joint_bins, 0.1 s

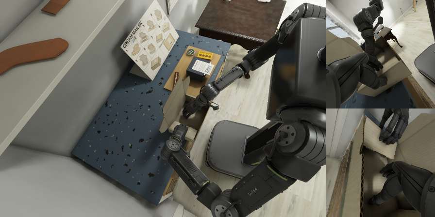R joints 11 18 -54 101 9 -56 11, 388 24 814, 6 -4 -100, 70 71 1, 70, tips 10 -3 104, 18 81 105, 3 78 105, -10 81 102, -23 81 89. L joints 21 47 -43 94 94 -64 -78, 399 171 863, -1 -15 -99, 8 99 -15, 27, tips 14 -26 102, 18 -65 105, 4 -67 104, -10 -72 102, -23 -74 91. Torso joints 833. Base. Camera 313 391 1759, 25 -34 -91, -94 -31 -14

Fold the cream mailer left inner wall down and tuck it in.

128 128 128 128 128 128 128 214 128 128 128 128 128 128 128 128 128 128 128 128 128 128 128 128 128 127 130 124 130 130 151 128 127 128 128 130 128 128 130 128 128 130 128 128 131 128 128 128 128 128
